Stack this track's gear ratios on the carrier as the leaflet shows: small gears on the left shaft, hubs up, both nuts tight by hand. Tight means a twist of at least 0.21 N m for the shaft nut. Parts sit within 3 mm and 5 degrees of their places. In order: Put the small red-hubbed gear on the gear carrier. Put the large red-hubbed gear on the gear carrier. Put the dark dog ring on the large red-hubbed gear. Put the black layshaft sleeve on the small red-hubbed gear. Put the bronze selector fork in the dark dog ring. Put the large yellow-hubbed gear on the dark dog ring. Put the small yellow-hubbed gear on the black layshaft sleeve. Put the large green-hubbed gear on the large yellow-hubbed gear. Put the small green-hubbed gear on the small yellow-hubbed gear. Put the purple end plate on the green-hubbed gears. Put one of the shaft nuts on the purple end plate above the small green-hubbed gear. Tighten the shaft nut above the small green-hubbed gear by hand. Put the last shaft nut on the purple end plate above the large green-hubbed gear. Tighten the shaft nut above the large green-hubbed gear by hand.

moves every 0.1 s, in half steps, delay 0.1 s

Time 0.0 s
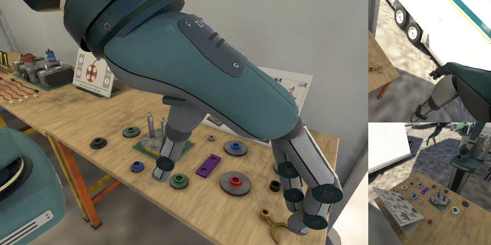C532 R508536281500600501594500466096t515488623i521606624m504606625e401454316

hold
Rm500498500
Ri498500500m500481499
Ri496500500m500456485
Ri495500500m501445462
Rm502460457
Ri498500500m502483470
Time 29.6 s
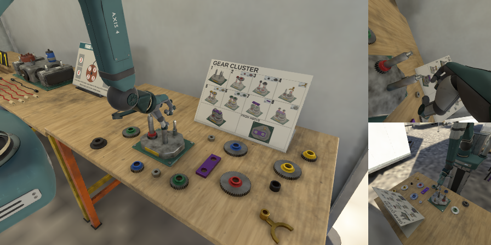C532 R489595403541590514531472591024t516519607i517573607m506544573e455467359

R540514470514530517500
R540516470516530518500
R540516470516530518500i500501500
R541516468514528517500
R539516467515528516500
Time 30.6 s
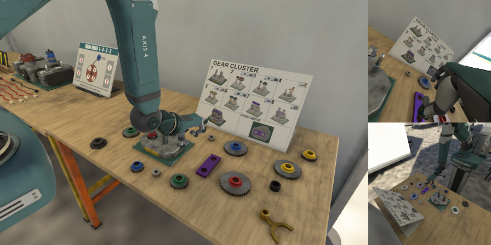C532 R509604387520594527582469548028t516517607i516577608m506544574e471475352

R536518466520530514500
R537518466520528514500
R538518465518528513500
R537518462518528513500
R537520462520530514500
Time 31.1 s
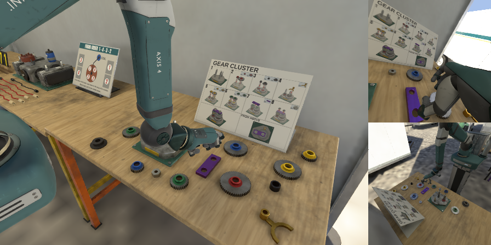C532 R519608379517591539595475518028t516517607i516577608m506544574e479481347

R537520462521530512500
R535522463521528512500
R533522462521528512500
R534524460521530512500
R536526459522530510500
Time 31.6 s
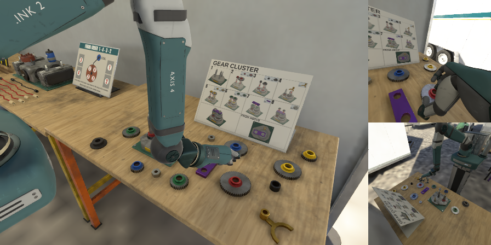C532 R528614370519583552598486487028t516517607i516577608m506544574e486488342

R534528460522528510500
R532528460522528510500
R530524463521526507500
R524520471517520506500
R515512481509512504500
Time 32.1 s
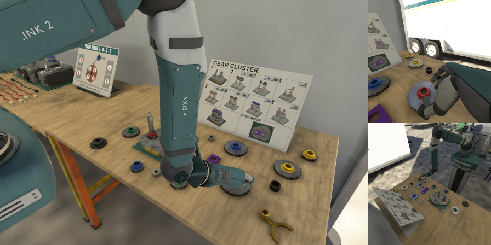C532 R536621361526574562592499462028t516517607i516577608m506544574e492496336

R507504490
hold
R501500498500500500500
hold
R504508506
R507518519500496500500
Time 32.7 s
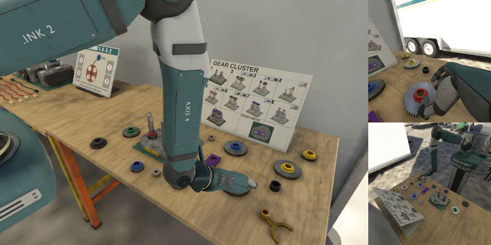C532 R537621360527573562592500460028t516517607i516577608m506544574e493497336

R510526527
R510528527500496500500i500499500
R509526519500496500500t500502499i500497499
R506522511t501509498i501492497m500500498
R502514505t500503499i500497499m499500500
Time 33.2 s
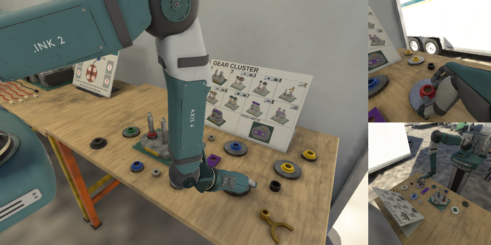C532 R540628366525573563593500463025t516519606i516574607m506544574e494505339

Rt501508498i501493498m500500498
Rt500499501i500499501m500500501
Rt500503500i501494499m500500498
Rt501511497i502488496m500500497
Rt501518494i503482492
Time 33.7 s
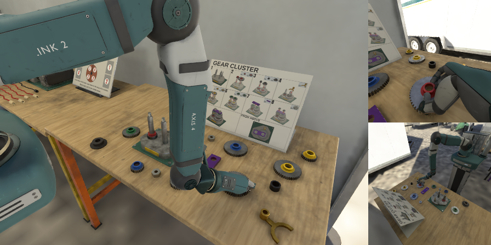C532 R540630367525573564593500463016t517525605i517567606m506544572e494505340

Rt502516494i503485493m500500497
Rt502519493i504481492m500500497
Rt502521491i504479490m500500497
Rt501522490i502478488m500500497
Rt501523489i501477486m500500497
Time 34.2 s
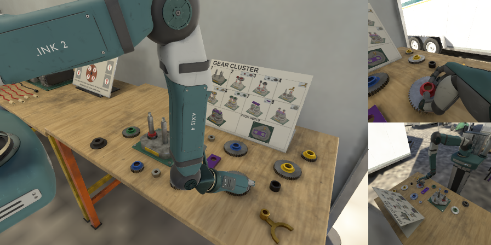C532 R540630367525573564593501463014t518526606i520567608m506544567e494505340

Rm500500497
R497496501
R486472511500496500500t503523489m500501498
R471444524499492497500
R453426540499488497500t504524487
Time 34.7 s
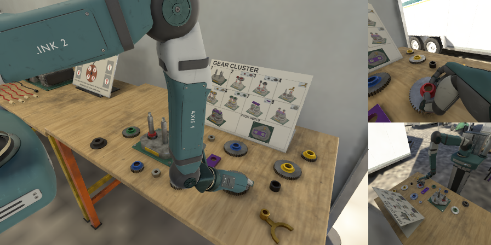C532 R538626369523573564594501465014t516526608i518567608m506544563e492499341

R439424551500484500500
R434428558500482500500
R431434561500480500500
R428438562502480501500
R425438563502480501500
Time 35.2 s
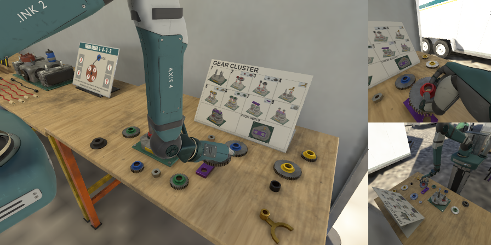C532 R521608382513574566598500480015t517526608i518567608m506545562e479482349

R422440561500478500500
R420442560500478500500
R419442562503476499500
R416446563503476499500
R414460564500474500500
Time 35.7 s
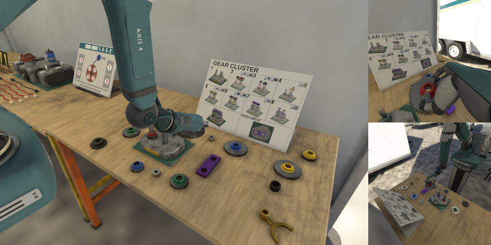C532 R500593398500573568600500500015t517526608i518567608m506545562e462468353

R413476561500474500500
R424488551502478501500
R442496540502484501500
R468498523
hold
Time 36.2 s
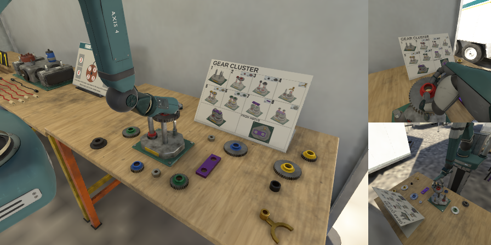C532 R481589411487573567598500519015t517526608i518567608m506545562e453466359

hold
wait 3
R498496499500500500500
hold
hold
R498500499
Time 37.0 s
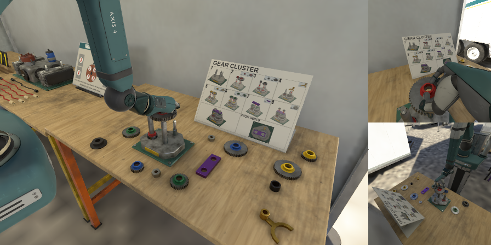C532 R480589411487573567598500519015t517526608i518567608m506545562e453465359

R499514497
R501530498
R501536498
R501536498
R501540498
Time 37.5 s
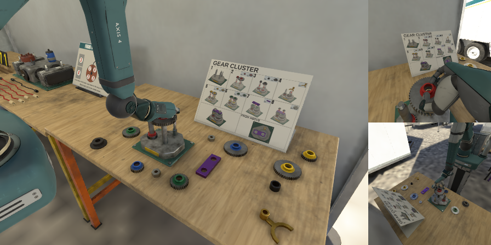C532 R480595411487573567598500519015t517526608i518567608m506545562e456471363

R499550497
R500560500
R500564500
R500562500
R500558500
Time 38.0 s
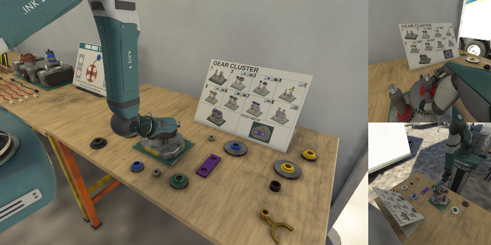C532 R480612411487573567598500519015t517526608i518567608m506545562e463489372

R501542498
R501526498
R500512500
hold
hold
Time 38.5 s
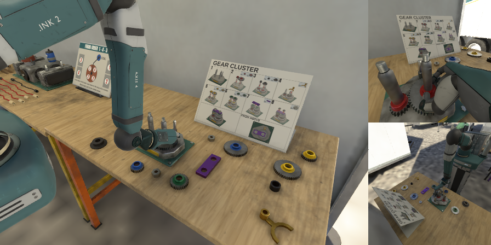C532 R480620411487573567598500519015t517526607i518567608m506545562e464496375

R500500500t502513494i502487494
R500496500t500501500i500499500
Rt500498500i500502500
Rt500495501i500504500
Rt499492501i499509499m500499503
Rt499493499m500499507
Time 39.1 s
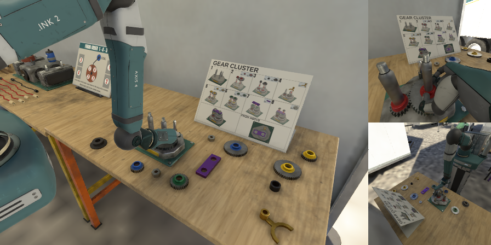C532 R480620411487573567598500519018t517524608i518569608m506545562e464496374

Rt499497498i498504499m500499508
Ri499500500m500500506
Rt500501499m500500505
Rt500501500
hold
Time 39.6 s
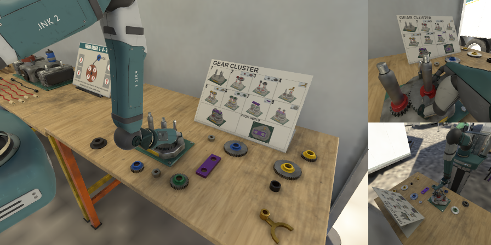C532 R480620411487573567598500519026t516518606i516575608m506543573e464496374

hold
hold
R497466501
R496430500500498500500
R491408500
R487402500500498500500
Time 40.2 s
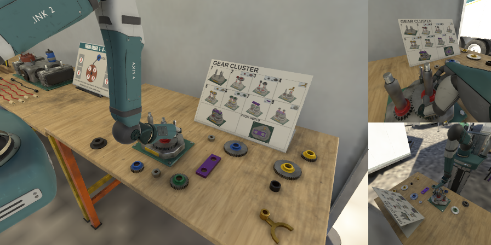C532 R479610411487573567598500520026t516519607i516575608m506543574e460483370

R479414502500496500500m500500501
R466438502500494500500
R437464504502488501500
R416484506502482501500
R439496503502488501500
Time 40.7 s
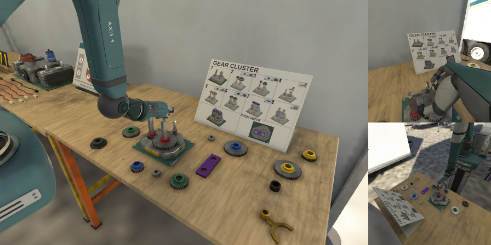C532 R471593411483573567597500526025t516519607i516575608m506543575e451469364

R477500503
hold
hold
hold
Rt501498504i499503506
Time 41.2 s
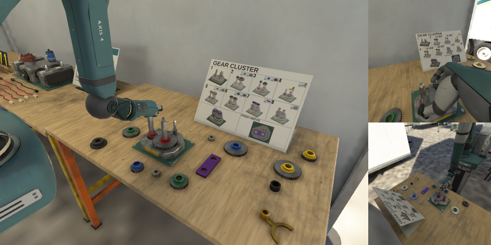C532 R463592412479572566595500531025t516519607i516575608m506543575e448469365

Rt501491513i498513514
Rt501480516i499523515
Rt500474511i500525508
Rt501479504i501515502
Rt499490500i501506499
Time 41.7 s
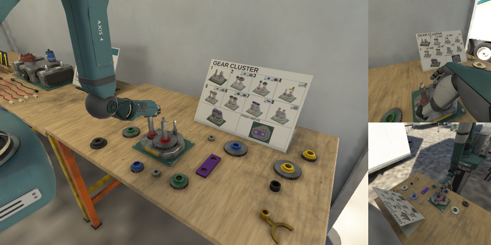C532 R463592412479572566595500531063t517495624i515603624m506543575e448469365

Rt498496499
hold
hold
hold
R486488520500494500500t500508502i500492502
